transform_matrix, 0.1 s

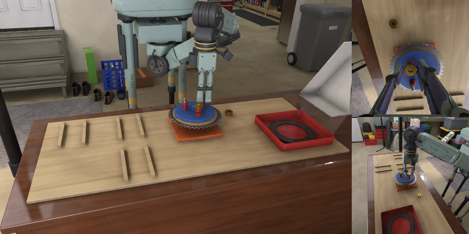R 727 33 124, 0 0 -100, 99 -12 0, 34. Base. Camera 1520 -257 520, -84 21 -50, 24 97 1
matrix: 0.123 0.992 0.003 0.727 0.992 -0.123 0.002 0.033 0.002 0.002 -1.000 0.124; gripper: 0.034
base: 0.000 0.000 0.000

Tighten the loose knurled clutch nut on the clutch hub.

matrix: -0.366 0.931 0.002 0.727 0.931 0.366 0.003 0.033 0.002 0.002 -1.000 0.124; gripper: 0.016
